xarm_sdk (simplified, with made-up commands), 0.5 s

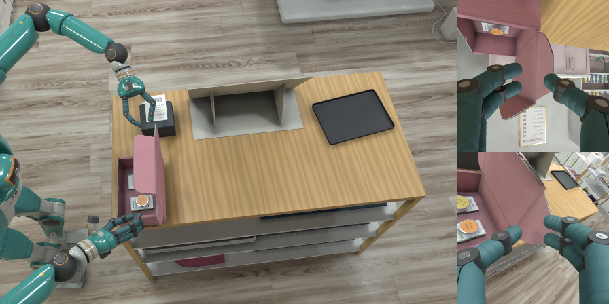R 549 -164 1029, 66 65 -38, 73 -42 54, 24, tips 0 -21 145, 12 20 147, -12 20 147. L 557 192 999, 33 -79 -52, 93 37 4, 24, tips 0 21 145, 12 -20 147, -12 -20 146. Base. Camera 789 -582 2203, 3 47 -88, 100 -5 1
right.set_servo_cartesian([548.8, -163.9, 1029.5, 125.5, -48.8, 106.3])
right.set_gripper_position(162)
right.move_thumb(0.0, -21.1, 145.4)
right.move_index(11.5, 20.1, 146.5)
right.move_middle(-11.5, 20.0, 146.6)
left.set_servo_cartesian([556.7, 192.3, 999.2, 175.7, 58.5, 108.0])
left.set_gripper_position(162)
left.move_thumb(0.0, 21.2, 145.3)
left.move_index(11.5, -20.1, 146.9)
left.move_middle(-11.5, -19.9, 146.3)
base.move(0.0, 0.0, 0.0)

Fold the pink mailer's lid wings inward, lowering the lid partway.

right.set_servo_cartesian([595.5, -195.1, 1025.3, 172.4, -62.4, 74.5])
right.set_gripper_position(164)
right.move_thumb(0.0, -20.9, 145.4)
right.move_index(11.5, 20.4, 146.6)
right.move_middle(-11.5, 20.7, 146.7)
left.set_servo_cartesian([584.3, 194.3, 1022.4, 175.6, 62.2, 111.7])
left.set_gripper_position(163)
left.move_thumb(0.0, 20.6, 145.3)
left.move_index(11.5, -20.2, 146.9)
left.move_middle(-11.5, -19.2, 146.2)
base.move(0.0, -0.2, 0.0)
